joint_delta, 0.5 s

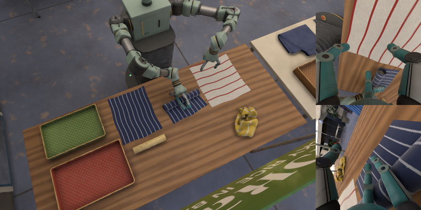R joints 97 4 -129 97 48 -88 -29, 655 3 49, 91 1 -42, -42 -1 -91, 56, tips 0 -76 147, 11 10 155, -15 8 156. L joints 95 52 -85 110 -125 120 68, 463 265 119, 0 0 -100, 65 76 0, 99, tips 0 58 147, 50 -29 147, -50 -29 147. Torso joints 252. Base. Camera 991 -363 1203, -34 16 -93, 41 91 1

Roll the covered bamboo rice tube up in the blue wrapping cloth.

R493497498469484530483502t500500500i501503500m500500500 L500500500500500500500501t500500500i500500500m500500500 B500500500
